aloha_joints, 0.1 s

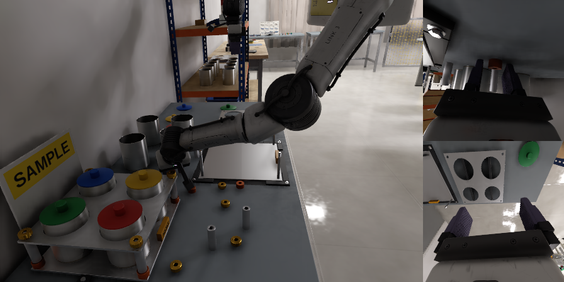R joints -42 119 15 137 82 -54 64, 331 -338 325, 0 0 -100, 0 -100 0, 94. L joints 34 21 -48 55 76 -48 116, 578 144 23, 23 -58 -79, 93 37 0, 39. Torso joints 537. Base. Camera 421 908 471, 3 -91 -42, -100 0 -5
[0.585, 0.358, -0.844, 0.963, 1.326, -0.841, 2.020, 0.42, -0.740, 2.079, 0.261, 2.390, 1.435, -0.936, 1.120, 1.00, 0.537, 0.000, 0.000, 0.000]

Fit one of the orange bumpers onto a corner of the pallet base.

[0.585, 0.358, -0.844, 0.962, 1.327, -0.841, 2.019, 0.16, -0.739, 2.079, 0.261, 2.390, 1.435, -0.936, 1.120, 1.00, 0.537, 0.000, 0.000, 0.000]
